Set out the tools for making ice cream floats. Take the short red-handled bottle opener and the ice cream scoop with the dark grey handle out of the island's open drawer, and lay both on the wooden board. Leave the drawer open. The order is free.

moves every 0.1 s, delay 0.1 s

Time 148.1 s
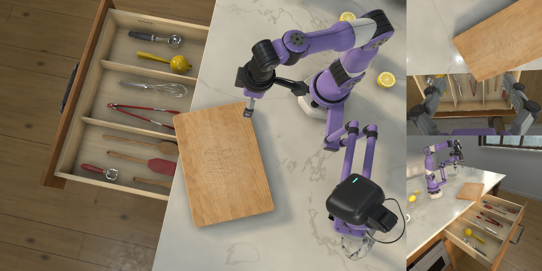C576 R528684316500600500479500402082

hold
R498502500500498500500
R496504500500494500500
R493507500499490501500
R490510500499487501500
R488513500500484501500
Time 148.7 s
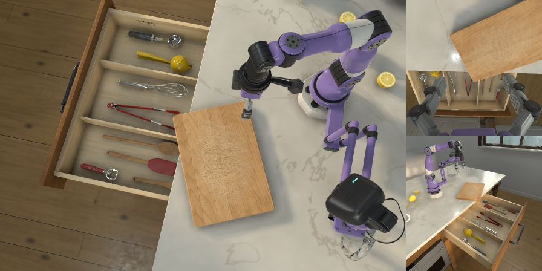C576 R526686316500600499490499400082

R487514501500482501500
R486515503500481502500
R486515504501482502500
R485515506501482502500
R484516507502482503500
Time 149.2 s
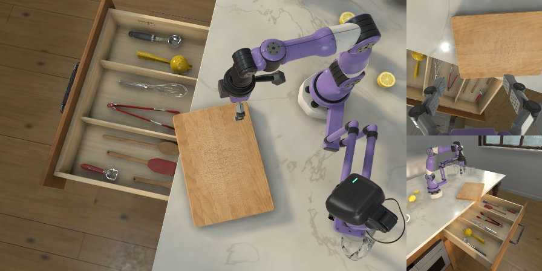C576 R518694317498600499525500403082

R483517508503482503500
R483517509504482503500
R482517510504482503500
R482518511504482503500
R481518512505482503500
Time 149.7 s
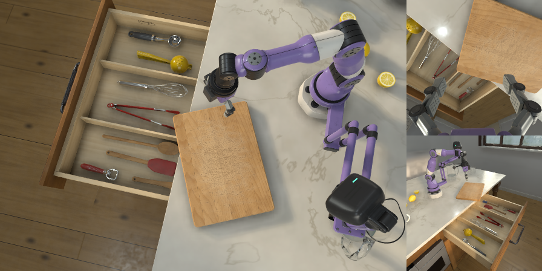C576 R508704322493600503557507418082

R480519513505483503500
R479519514505483503500
R479519514505482503500
R479519514504482503500
R479519514504483503500
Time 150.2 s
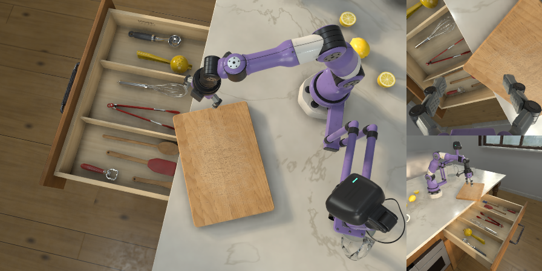C576 R497715330486599508581516444082

R479519513504482503500
R479519512504482503500
R479519511504482504500
R480519510504482504500
R481518509504483503500
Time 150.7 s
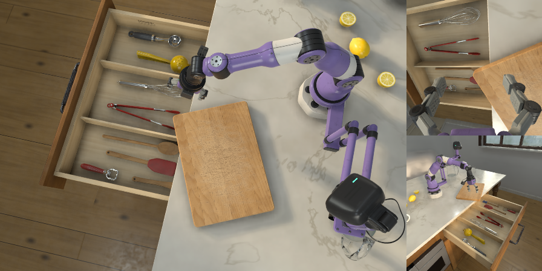C576 R485726337478597509594523477082

R481517508504483503500
R482517508503482503500
R484517506503482503500
R485516505504482503500
R485515504504482503500
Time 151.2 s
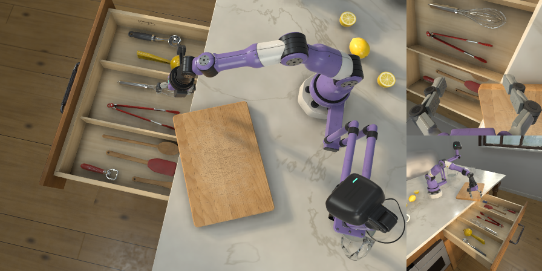C576 R476736341471596507595528512082

R486515503504482503500
R487515502504482503500
R488514501504482503500
R489513500505482503500
R490513500505483503500
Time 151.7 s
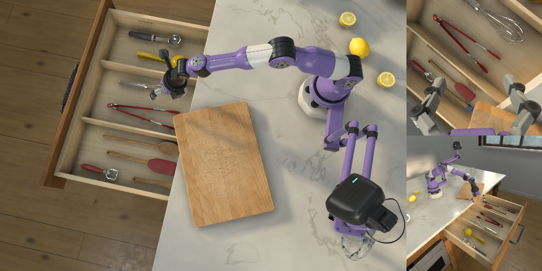C576 R469744342465594503583530546082

R491514500505483503500
R491514500505483503500
R492513499506483503500
R493513497506483502500
R493514497506483502500
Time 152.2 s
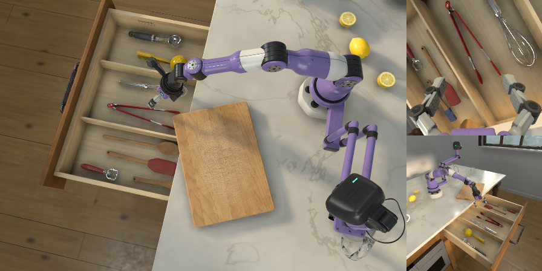C576 R464752342460592500561527574082

R493515497507483502500
R494515497507483502500
R496515496507483502500
R496516496507484502500
R497517497506487502500
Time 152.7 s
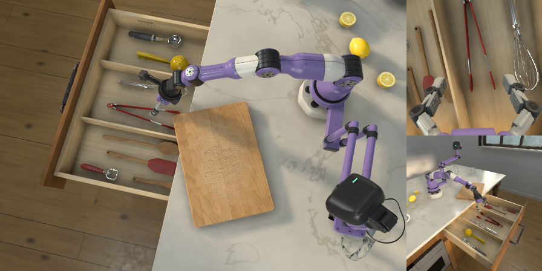C576 R460761340457590498532517593082

R498518497505489501500
R499517497504492501500
R500516498502495501500
R501511499
R500504500501499500500
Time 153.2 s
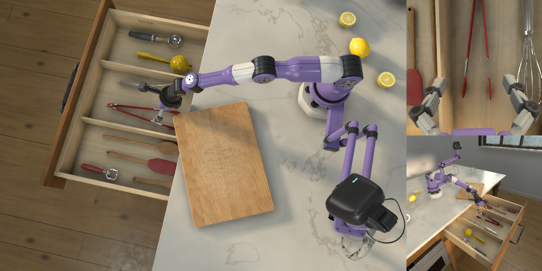C576 R460770339456590498516510598082

hold
hold
R501502500
R501507500
R501514499
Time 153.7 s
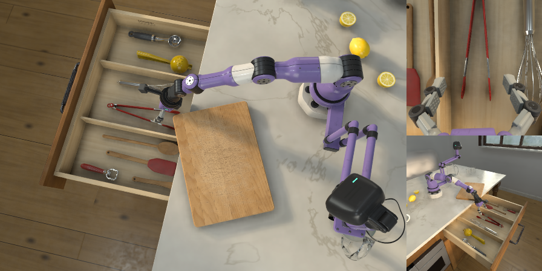C576 R460771339456590498516509598082

R501522498
R502526497
R502525498
R502521499
R502517499
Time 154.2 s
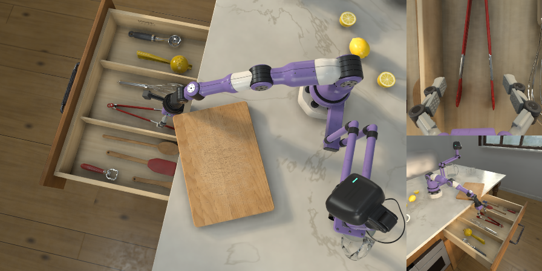C576 R461784338457590498516509598082

R502514500
R501509500
R500505500
hold
R500501500
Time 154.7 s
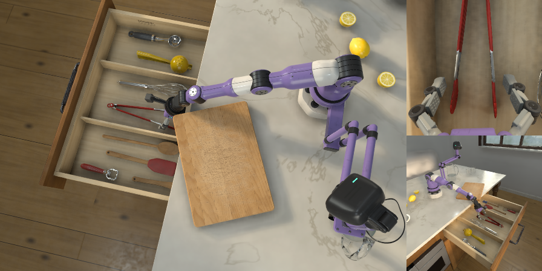C576 R462789337456590498516509598082

hold
hold
R500500500500501500460
R500500500500501500460
R500500500500500500460
hold
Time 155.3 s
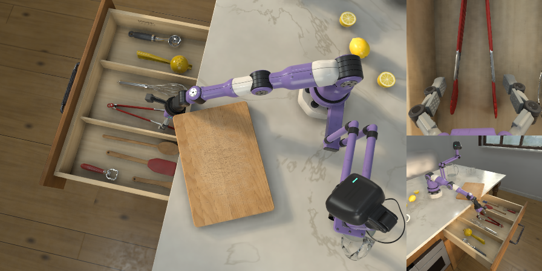C576 R462789337456590499517509598082

hold
R500500500500500500460
R501501500500500500490
R501501500500500500490
R501501500500500500490
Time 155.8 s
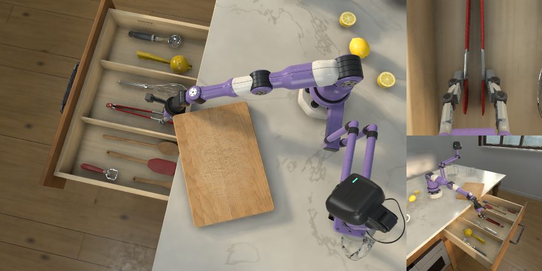C576 R462789337456590499517509598034

R500500500500500500466
hold
hold
hold
hold
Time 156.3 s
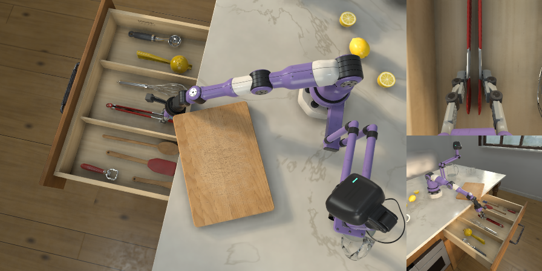C576 R462789337456590499517509598024

hold
hold
hold
R499497500
R499491500
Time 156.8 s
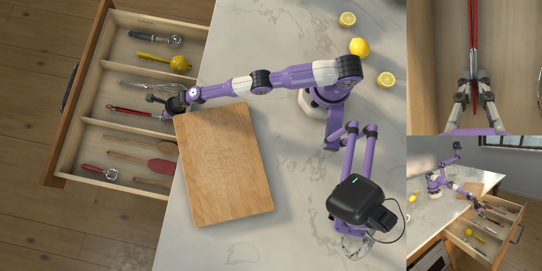C576 R462789337456590499517509598008

R498481501
R497474502
R497469502
R497468501
R498473501
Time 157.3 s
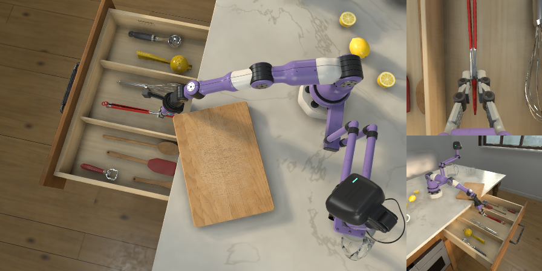C576 R461778338456590499517509598008

R498481501
R498490500
R499496500
hold
hold
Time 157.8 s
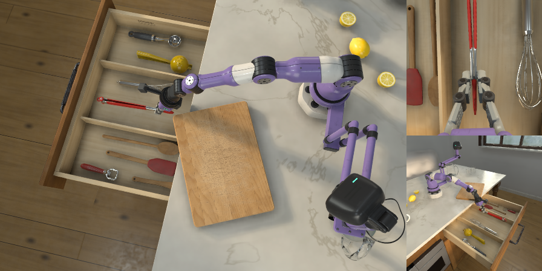C576 R460769338457590499517509598008

R499490501
R498478503
R499467505499502500500
R500461506498506500500
R502464508496511499500
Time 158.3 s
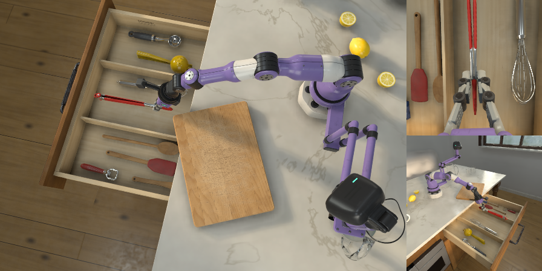C576 R460760339456590499518510598008

R505471509494515498500
R505477509493517499500
R505480508494518499500
R506482508494517499500
R506483508493517499500
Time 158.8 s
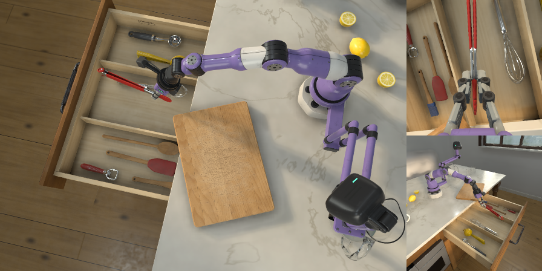C576 R462745344459591501545519587008

R505483508493517499500
R505484507493517499500
R506485506493517500500
R506485507493517500500
R506484507493517499500
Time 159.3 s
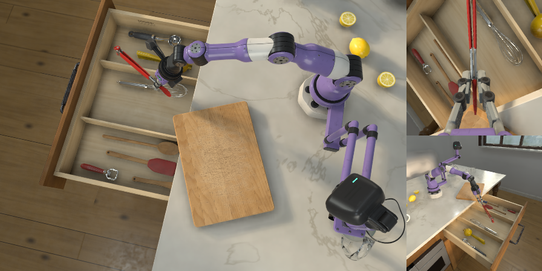C576 R465735348461592502571529564008

R506484507493517499500
R506485506494517500500
R507485506493517500500
R507486506493517500500
R507486507493517500500
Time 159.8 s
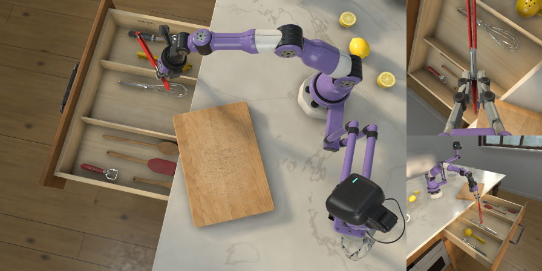C576 R469727352463593502588535532008

R507485507493517500500
R508485506493516499500
R508486506493516499500
R508486507493517500500
R508487507493517500500
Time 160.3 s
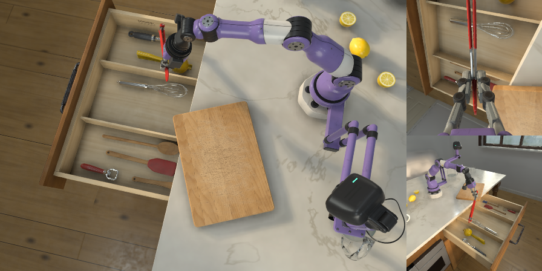C576 R473719355464593501593536497008

R508487507493517499500
R508487507493517499500
R509488507494517500500
R509488508494517499500
R510489509493517499500
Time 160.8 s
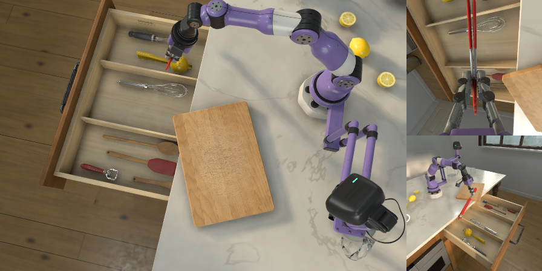C576 R478712359465594500586532461008

R510490509493517499500
R510491509493517498500
R510492510494517498500
R511494511494517498500
R512495511494517498500
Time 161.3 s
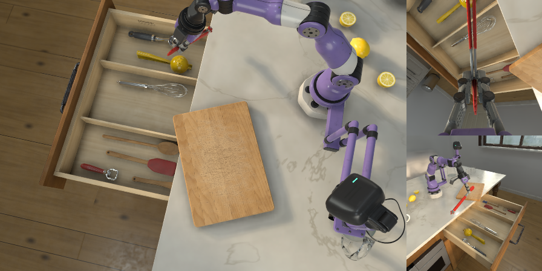C576 R484706364467595499568523431008

R512496512494517498500
R512497512494517497500
R512498512494517496500
R512500514495517496500
R513501514495517496500
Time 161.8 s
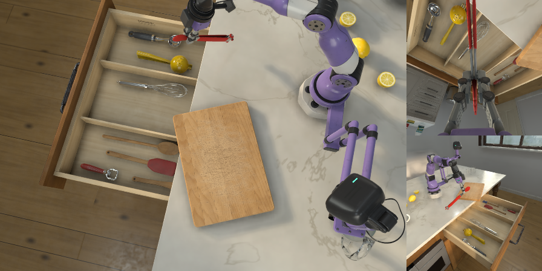C576 R490704371472596497542510410008

R513503514495517496500
R513504514495517496500
R514505514495517495500
R515505515495517495500
R515506515495517495500
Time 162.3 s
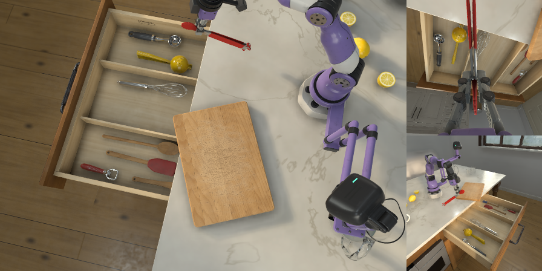C576 R498706379478597496510498400008

R516508515495517495500
R516509515495517494500
R516509514495517494500
R517510514496517494500
R517510514496517494500
